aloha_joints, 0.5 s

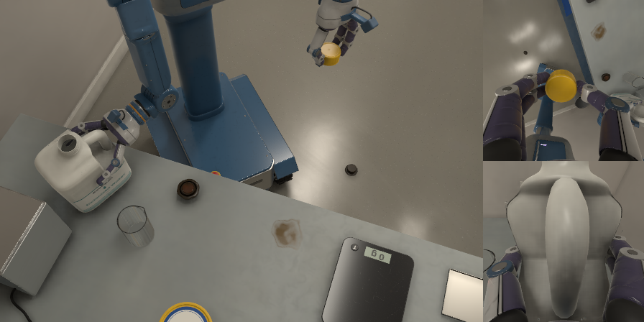R joints 131 -1 129 74 79 74, 467 -445 1052, 29 -94 -18, -91 -33 25, 113, tips 0 -66 147, 12 65 148, -12 63 147. L joints 153 -12 66 15 -83 113, 595 105 1265, 4 -8 -100, 31 -95 8, 37, tips 0 25 145, 12 -28 146, -12 -30 146. Torso joints 767. Camera 1166 -308 2036, -47 17 -87, 41 91 -5
[2.679, -0.212, 1.154, 0.261, -1.448, 1.971, 0.30, 0.000, 0.025, 0.145, 0.012, -0.028, 0.146, -0.012, -0.030, 0.146, 2.290, -0.012, 2.247, 1.284, 1.376, 1.289, 0.89, 0.000, -0.066, 0.147, 0.012, 0.065, 0.148, -0.012, 0.063, 0.147, 0.767]

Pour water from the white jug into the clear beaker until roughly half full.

[2.689, -0.208, 1.172, 0.262, -1.439, 1.966, 0.18, 0.000, -0.007, 0.131, 0.012, 0.002, 0.134, -0.012, -0.003, 0.138, 2.301, -0.080, 2.175, 1.405, 1.344, 0.927, 0.77, 0.000, -0.027, 0.150, 0.012, 0.036, 0.151, -0.012, 0.032, 0.148, 0.767]
